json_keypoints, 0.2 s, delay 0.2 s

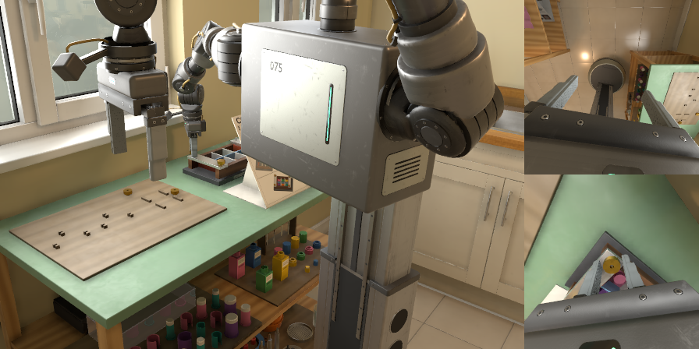R -131 -824 81, 0 1 -100, -41 -91 0, 35. L 456 34 452, 0 0 -100, 0 -100 0, 110. Base. Camera 716 634 693, -58 -72 -38, -79 62 2
{"right": {"points": [-130.1, -824.3, 201.2, -119.4, -798.3, 81.3, -141.9, -848.9, 81.1]}, "left": {"points": [456.3, 34.1, 572.1, 456.3, -30.9, 452.1, 456.2, 99.1, 452.1]}, "base": [0.0, 0.0, 0.000]}

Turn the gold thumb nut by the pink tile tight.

{"right": {"points": [-131.0, -823.7, 201.1, -139.0, -804.8, 81.2, -123.4, -842.0, 81.0]}, "left": {"points": [456.2, 34.0, 572.2, 456.1, -31.0, 452.2, 456.1, 99.0, 452.2]}}
